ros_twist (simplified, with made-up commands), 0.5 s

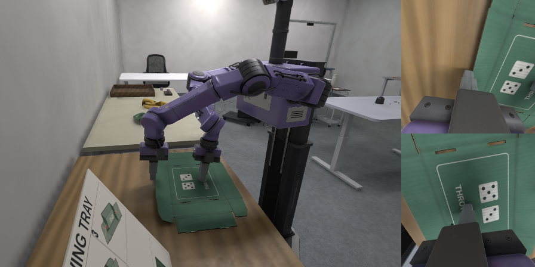R 457 156 16, 19 8 -98, 96 -22 17, 0. L 636 117 40, 7 -1 -100, -98 21 -7, 0. Base. Camera 789 846 495, -39 -85 -36, -91 40 4

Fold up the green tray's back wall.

right_twist: {linear: {x: 0.000, y: 0.000, z: 0.000}, angular: {x: 0.00, y: 0.00, z: 0.00}}
right_gripper: {position: 0.000}
left_twist: {linear: {x: -0.095, y: 0.020, z: 0.028}, angular: {x: 0.07, y: 0.27, z: 0.01}}
left_gripper: {position: 0.000}
cmd_vel: {linear: {x: 0.000, y: 0.000}, angular: {z: 0.000}}
